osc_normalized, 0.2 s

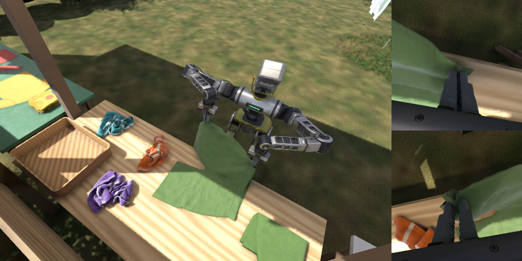R 348 -227 1045, 0 0 -100, 3 100 0, 8. L 414 146 939, 0 0 -100, 2 100 0, 3. Base. Camera 1157 118 1936, -59 -30 -75, -51 86 6

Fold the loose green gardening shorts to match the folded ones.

[0.125, -0.009, 0.093, 0.000, 0.000, 0.000, 0.89, 0.052, -0.003, 0.055, 0.000, 0.000, 0.000, 1.00, 0.000, 0.000, 0.000]
